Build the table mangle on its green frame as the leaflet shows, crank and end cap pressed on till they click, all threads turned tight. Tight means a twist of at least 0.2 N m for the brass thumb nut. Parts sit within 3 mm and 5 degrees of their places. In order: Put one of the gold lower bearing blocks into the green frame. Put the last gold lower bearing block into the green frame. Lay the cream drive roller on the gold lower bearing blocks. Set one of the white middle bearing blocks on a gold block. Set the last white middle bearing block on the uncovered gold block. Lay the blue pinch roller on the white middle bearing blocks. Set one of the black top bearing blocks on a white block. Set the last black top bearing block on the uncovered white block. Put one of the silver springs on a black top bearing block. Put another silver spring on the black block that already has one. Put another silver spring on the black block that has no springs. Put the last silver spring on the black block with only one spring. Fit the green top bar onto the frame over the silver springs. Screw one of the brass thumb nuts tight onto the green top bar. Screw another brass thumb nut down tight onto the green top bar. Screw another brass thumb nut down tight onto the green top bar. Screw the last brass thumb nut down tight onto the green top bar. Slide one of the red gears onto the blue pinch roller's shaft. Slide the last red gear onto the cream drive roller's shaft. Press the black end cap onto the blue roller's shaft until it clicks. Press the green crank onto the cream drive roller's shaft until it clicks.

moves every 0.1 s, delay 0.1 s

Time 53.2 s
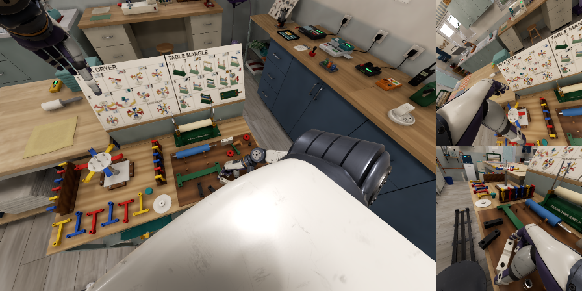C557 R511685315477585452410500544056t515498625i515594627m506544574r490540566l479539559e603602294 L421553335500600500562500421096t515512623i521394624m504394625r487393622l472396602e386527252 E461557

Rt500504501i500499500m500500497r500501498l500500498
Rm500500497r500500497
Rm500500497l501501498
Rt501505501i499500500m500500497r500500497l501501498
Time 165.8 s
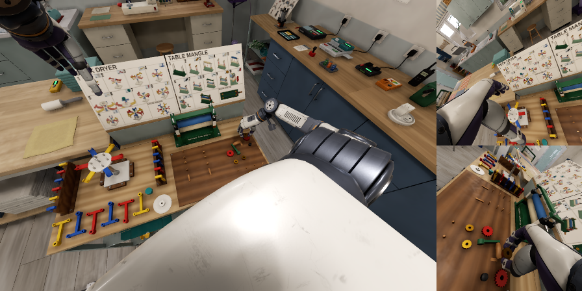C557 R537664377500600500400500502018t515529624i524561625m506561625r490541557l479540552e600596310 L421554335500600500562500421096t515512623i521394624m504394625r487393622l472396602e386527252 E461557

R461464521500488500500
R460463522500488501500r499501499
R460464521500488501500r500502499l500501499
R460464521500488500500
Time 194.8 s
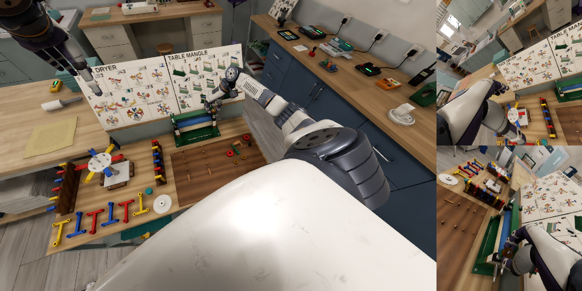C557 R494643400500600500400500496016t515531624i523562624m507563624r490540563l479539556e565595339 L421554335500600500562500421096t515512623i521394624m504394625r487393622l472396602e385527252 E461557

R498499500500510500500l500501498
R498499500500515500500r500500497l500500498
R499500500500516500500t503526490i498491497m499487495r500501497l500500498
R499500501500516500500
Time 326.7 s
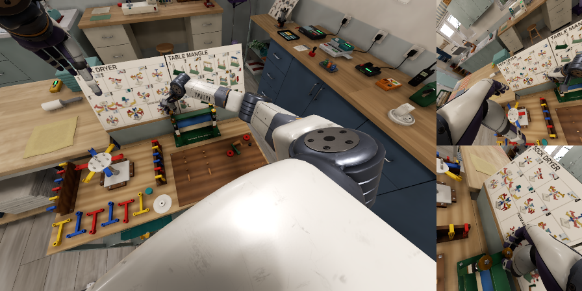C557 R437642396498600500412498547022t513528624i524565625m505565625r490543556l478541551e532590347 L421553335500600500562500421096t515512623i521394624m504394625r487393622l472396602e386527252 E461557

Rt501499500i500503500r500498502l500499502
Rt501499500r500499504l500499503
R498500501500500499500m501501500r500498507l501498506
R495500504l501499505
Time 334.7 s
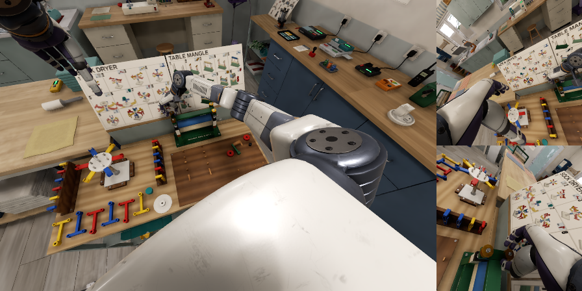C557 R437643396499600500400500505028t515525624i524568625m506569625r490540566l478539559e525588347 L421554336500600500562500421096t515512623i521394624m504394625r487393622l472396602e386527253 E461557

hold
hold
Rt500511500i499489500m500488500
Rt500506499i499496499m500496499
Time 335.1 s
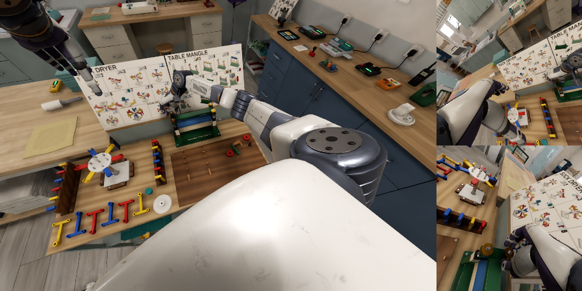C557 R437643395500600500400500506028t515525624i524568625m506569625r490540566l478539559e525588347 L421554335500600500562500421096t515512623i521394624m504394625r487393622l472396602e386527252 E461557

Rt500503500i500496500m500496500
Rt500504499i500497499m500496498
Rt501516496i499491498m499489497r500500498l501501498
Rt503527490i498485495m499484493r500500497
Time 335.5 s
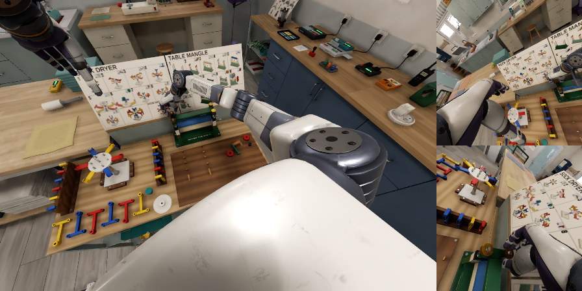C557 R437643395500600500400500506017t515531624i524561625m506564626r490540565l479539559e525588347 L421554335500600500562500421096t515512623i521394624m504394625r487393622l472396602e386527252 E461557

R500500500500504500500t503530487i497485494m499482492l501501497
R500500501500510500500t502527489i498487496m499484493r500500497
R500500501500515500500t501521492i498491497m499487494r500500497l500500498
R500500501500517500500t502524491i498490497m499485494l500500498
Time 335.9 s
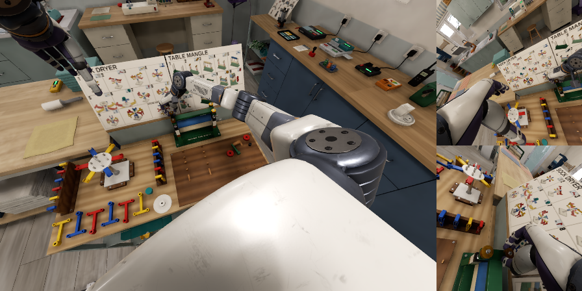C557 R437643396500600500401500515015t515532624i524559625m506563626r490540562l479540556e526588347 L421554336500600500562500421096t515512623i521394624m504394625r487393622l472396602e386527253 E461557

R500500501500517500500t502522491m500486494r500500497l500500498
R500500501500517500500t502521493i498491497m500487495l500501498e509499502
R501500501500517500500t502523492i498489496m499486494r500501497l500501498
R501500501500517500500t502526490i498488496m499485494l500501498
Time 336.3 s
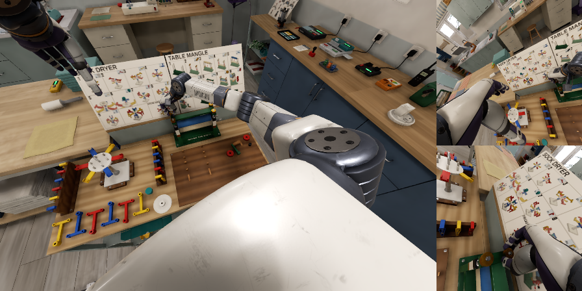C557 R437643396499600500409500542015t516532624i523560625m506563626r490540559l478541553e531589347 L421553336500600500562500421096t515512623i521394624m504394625r487393622l472396602e386527253 E461557

R501500501500513500500t501523492i499489496m499486494r500501498l500501498
Rt502526489i498488495m500485493r500501499
R501500501500502499500t502529488i498486494m500483492
Rt502530487r499501499
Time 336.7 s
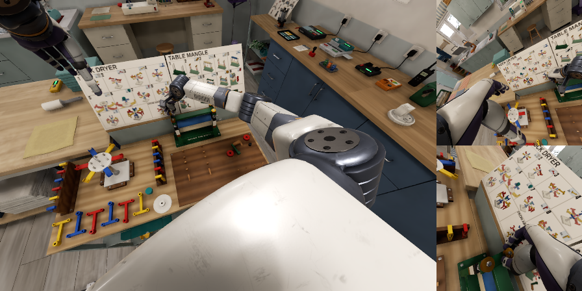C557 R437643396499600500415500552015t516532624i524559625m507563626r490541557l478542551e531589347 L421553336500600500562500421096t515512623i521394624m504394625r487393622l472396602e386527253 E461557

Rr499501499
Rm498483492
R501500501500503500500r500501499
R501500501500510500500
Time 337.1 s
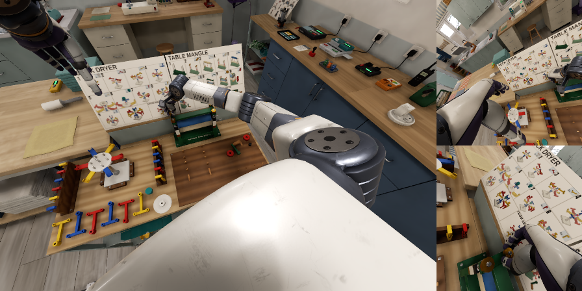C557 R437643396500600500415500553014t516532624i524559625m508563626r490542556l478542551e531589347 L421553336500600500562500421096t515512623i521394624m504394625r487393622l472396602e386527253 E461557

R501500501500515500500
R501500501500516500500
R501500501500516500500
R502500502500517499500
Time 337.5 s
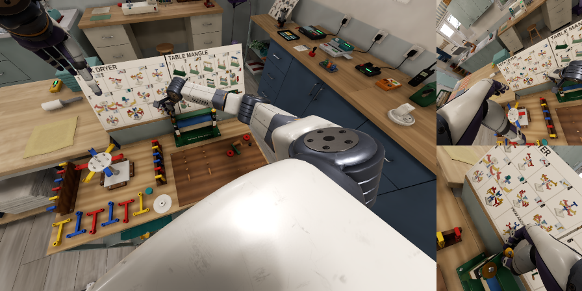C557 R436643396499600500430499571014t515532624i524559625m508563626r490543556l478542551e531591346 L421553336500600500562500421096t515512623i521394624m504394625r487393622l472396602e386527253 E461557

R502500502500517499500
R502500501500517500500
R502500501500513500500
hold
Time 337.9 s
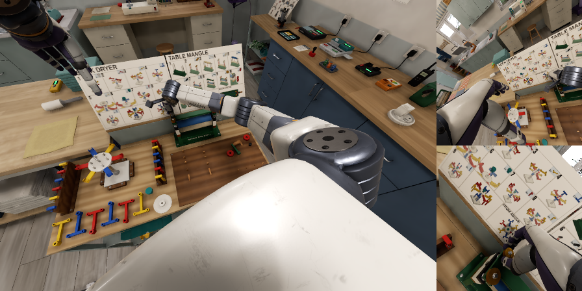C557 R437643396499600500447499584014t515532624i524559625m508563626r490543556l478542551e529592345 L421553336500600500562500421096t515512623i521394624m504394625r487393622l472396602e386527253 E461557

R503500501500502499500
hold
hold
R503500501500506500500t504530487m498482492
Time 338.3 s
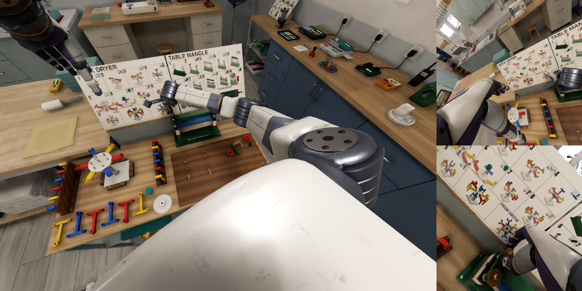C557 R437643396500600500449500586014t515532624i524559625m508563626r490543556l478542551e528593344 L421553336500600500562500421096t515512623i521394624m504394625r487393622l472396602e386527253 E461557

R503500502500511500500
R503500501499514500500
R503500501499514499500e491498499
R503500501500515499500
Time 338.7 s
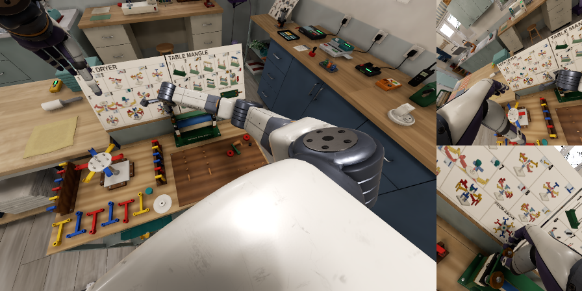C557 R437643396499600500463500593014t517532624i525559625m507563626r490543556l478542551e525593344 L421553335500600500562500421096t515512623i521394624m504394625r487393622l472396602e386527252 E461557

R503500501500514499500
R504499501500509500500
hold
hold
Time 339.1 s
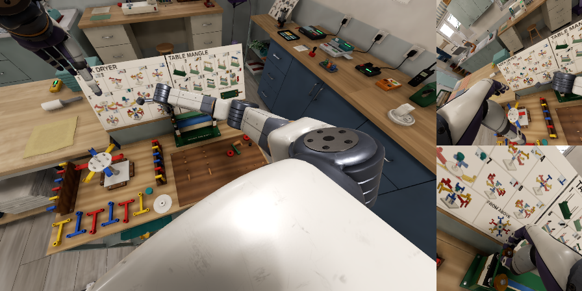C557 R437643396499600500478500598014t517532624i525560625m507563626r490543556l478542551e522593343 L421554335500600500562500421096t515512623i521394624m504394625r487393622l472396602e386527252 E461557

hold
Rt500523491i497490496m498487494
Rt500508498i499496499m499495498
Rt500499500i500501500m500501500
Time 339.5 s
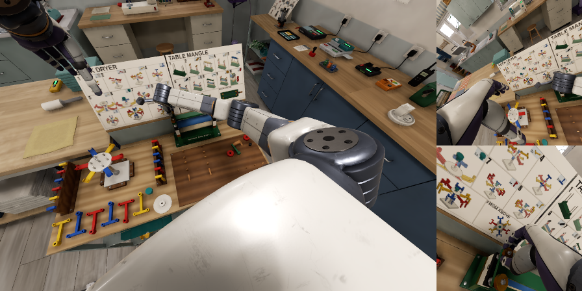C557 R437643396499600500478500598015t518532624i524560625m506563626r490543556l478542551e522593343 L421554335500600500562500421096t515512623i521394624m504394625r487393622l472396602e386527252 E461557

Rt500497500i501503500m501503500
R503500500t499495500i500504500m501505500
Rt497494500i499507500m500506500r500499504l501498502
Rt496495500i499507500m499504500r500499503l500499503
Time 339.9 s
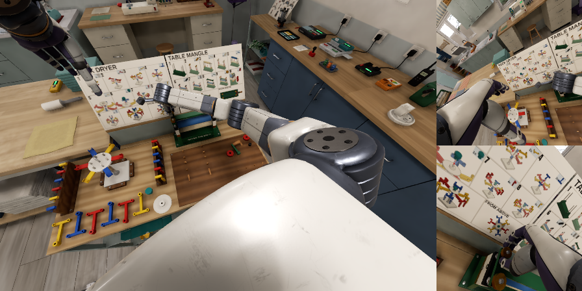C557 R437643396499600500479500598025t518526624i525565625m507568626r490542556l478541551e521593343 L421553335500600500562500421096t515512623i521394624m504394625r487393622l472396602e385527252 E461557

Rt498498500i499505500r500498507l501498506
R499500499500497499500t499500500i500501500m499500499r500499504
R498500499500482499500i500499500l500499502
R499500500499465500500r500500502l500500502
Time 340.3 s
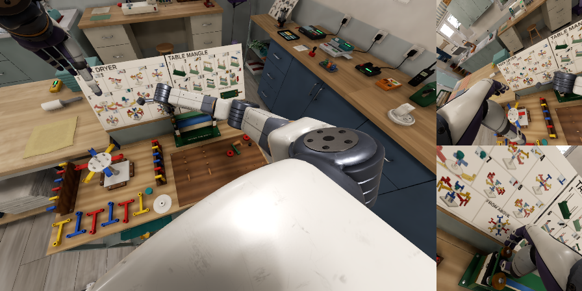C557 R437643396500600500468500595030t515524624i524569625m506569625r490541562l479539557e524593343 L421553335500600500562500421096t515512623i521394624m504394625r487393622l472396602e386527253 E461557

R501501500499457500500r500500502
R501500500500456501500
R500500500500457501500r500500502l501500502
R500500500500459501500e504485509
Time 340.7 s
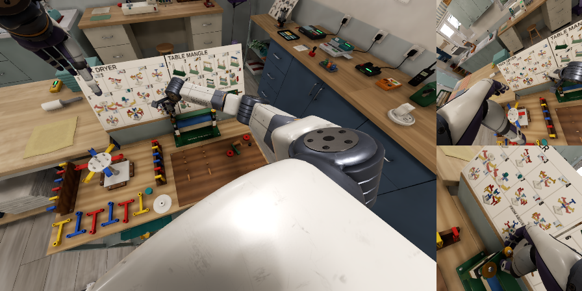C557 R437643396501600500424500565030t515525624i524569625m506569625r490541564l478539558e530591346 L421553335500600500562500421096t515512623i521394624m504394625r487393622l472396602e385527252 E461557

R500500500500460500500
R500500501499461500500r500500501
R499500500499469501500
hold
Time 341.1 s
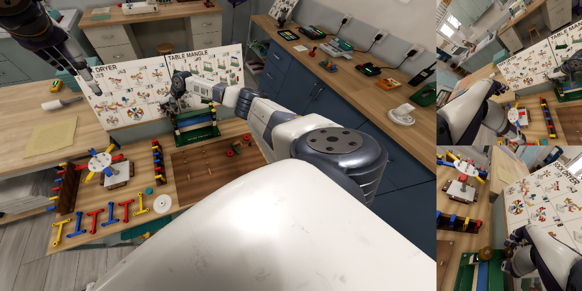C557 R437643396500600500400500510030t515525624i524569625m506569625r490541566l479539560e526586348 L421553335500600500562500421096t515512623i521394624m504394625r487393622l472396602e386527252 E461557

R500500500500496500500
hold
hold
R500500500
Rt500512500i500489500m500489500
